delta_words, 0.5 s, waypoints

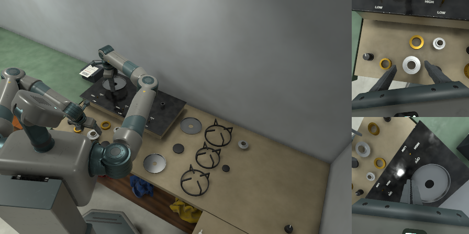R -338 1108 1199, -1 100 -2, -2 2 100, 3. L -432 1196 940, 8 95 30, 97 0 -24, 98. Base. Camera 2116, 3 75 66, 100 -4 0

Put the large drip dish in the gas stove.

R left 20 down 36 away 44 tipaway 1 cw 1 close 3 L tipaway 0 B500501500
